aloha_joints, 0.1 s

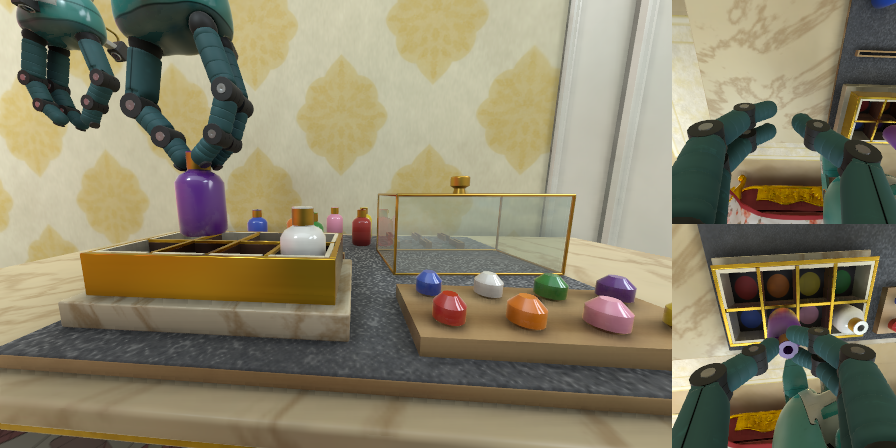R joints 150 19 -83 82 -61 90 3, 375 151 954, 0 -7 -100, 1 -100 7, 7, tips 0 -12 145, 12 10 146, -12 14 146. L joints 149 98 -95 99 -67 105 -57, 465 376 1020, 0 -1 -100, -1 -100 1, 13, tips 0 16 146, 12 -14 147, -12 -14 147. Torso joints 337. Base. Head 5 8. Camera 181 8 918, 99 9 -14, 9 -100 0
[2.604, 1.704, -1.653, 1.730, -1.171, 1.840, -0.997, 0.10, 0.000, 0.016, 0.146, 0.012, -0.014, 0.147, -0.012, -0.014, 0.147, 2.610, 0.339, -1.446, 1.435, -1.073, 1.572, 0.053, 0.05, 0.000, -0.012, 0.145, 0.012, 0.010, 0.146, -0.012, 0.014, 0.146, 0.337, 0.000, 0.000, 0.000, 0.087, 0.140]

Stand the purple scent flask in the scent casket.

[2.604, 1.705, -1.653, 1.730, -1.171, 1.839, -0.997, 0.10, 0.000, 0.016, 0.146, 0.012, -0.014, 0.147, -0.012, -0.014, 0.147, 2.611, 0.326, -1.442, 1.437, -1.070, 1.566, 0.069, 0.00, 0.000, -0.001, 0.140, 0.012, 0.003, 0.143, -0.012, 0.004, 0.142, 0.337, 0.000, 0.000, 0.000, 0.086, 0.139]
